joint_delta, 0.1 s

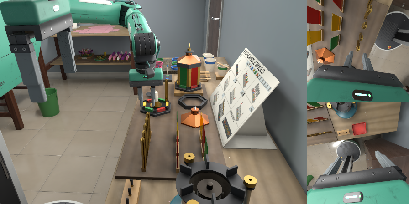R joints 125 67 -101 130 -67 98 -118, 404 -298 433, 0 0 -100, 0 -100 0, 110. L joints 80 37 -94 113 78 -83 -8, 503 118 175, 1 -1 -100, -100 -8 -1, 30. Torso joints 732. Base. Camera 594 -660 575, -8 89 -45, 100 7 -3

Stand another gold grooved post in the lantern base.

R500500500500500500500500 L502489482493495516462500 B500500500
